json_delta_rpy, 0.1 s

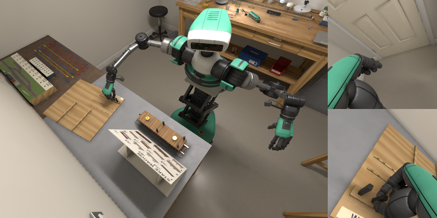R 561 -469 887, 0 0 -100, 98 20 0, 0, tips 15 35 124, 16 54 125, 6 44 73, -10 40 65, -21 39 59. L 240 539 1029, 0 0 -100, -90 -43 1, 96, tips 15 12 123, 21 -106 124, 4 -106 125, -13 -107 122, -28 -104 102. Base. Camera 825 348 1826, -39 -39 -84, -65 76 -5

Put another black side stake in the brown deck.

{"right": {"position": {"x": -0.2, "y": 0.6, "z": 1.8}, "middle": {"middle_x": 0.0, "middle_y": 0.1, "middle_z": -1.6}, "little": {"little_x": 0.8, "little_y": -0.1, "little_z": -1.6}}}
